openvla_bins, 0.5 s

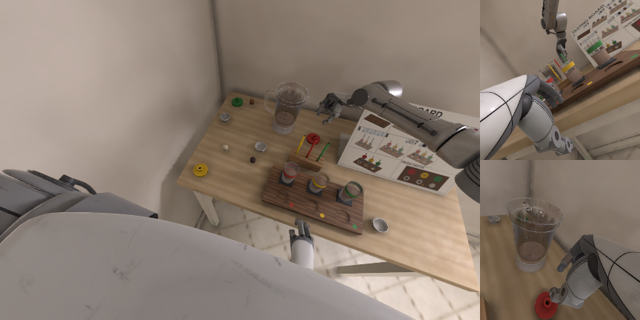R 344 -181 793, -28 55 78, -23 -83 51, 19, tips 14 25 133, 17 75 135, 7 47 80, -11 43 71. L 204 267 663, 7 -6 100, -10 99 6, 69, tips 12 -8 134, 26 -93 135, 7 -93 136, -11 -43 71. Base. Head 21 58. Camera 727, 0 -52 -85

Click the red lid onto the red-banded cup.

134 150 155 144 155 75 55 128 128 129 127 131 128 128 128 128 128 128 128 128 128 128 128 128 128 171 128 128 128 128 128 128 128 128 128 128 128 128 128 128 128 128 128
